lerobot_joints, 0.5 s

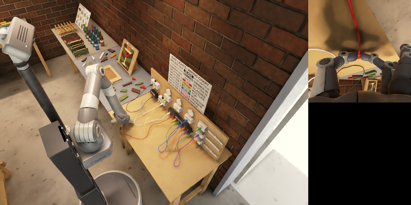R joints -59 69 -19 122 -14 -49 -40, 409 321 852, 25 38 -89, -71 70 10, 6, tips 0 -17 158, 30 116 164, 0 12 160, -30 116 164. Torso joints 987. Base. Camera 19 -713 2280, 38 56 -74, 83 -56 0
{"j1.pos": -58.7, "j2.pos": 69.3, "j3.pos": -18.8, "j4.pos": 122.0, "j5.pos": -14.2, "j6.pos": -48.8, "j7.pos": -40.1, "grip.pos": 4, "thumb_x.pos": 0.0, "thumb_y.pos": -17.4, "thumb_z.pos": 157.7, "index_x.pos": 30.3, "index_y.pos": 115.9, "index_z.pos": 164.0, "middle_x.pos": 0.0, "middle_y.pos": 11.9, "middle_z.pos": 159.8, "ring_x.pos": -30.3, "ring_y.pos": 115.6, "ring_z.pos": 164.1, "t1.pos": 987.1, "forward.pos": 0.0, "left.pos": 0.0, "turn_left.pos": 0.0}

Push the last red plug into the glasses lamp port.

{"j1.pos": -58.7, "j2.pos": 69.5, "j3.pos": -18.7, "j4.pos": 121.8, "j5.pos": -14.2, "j6.pos": -48.8, "j7.pos": -40.1, "grip.pos": 9, "thumb_x.pos": 0.0, "thumb_y.pos": -21.0, "thumb_z.pos": 157.6, "index_x.pos": 30.3, "index_y.pos": 119.1, "index_z.pos": 161.5, "middle_x.pos": 0.0, "middle_y.pos": 16.0, "middle_z.pos": 159.6, "ring_x.pos": -30.3, "ring_y.pos": 117.5, "ring_z.pos": 163.3, "t1.pos": 987.1, "forward.pos": 0.1, "left.pos": 0.0, "turn_left.pos": 0.0}
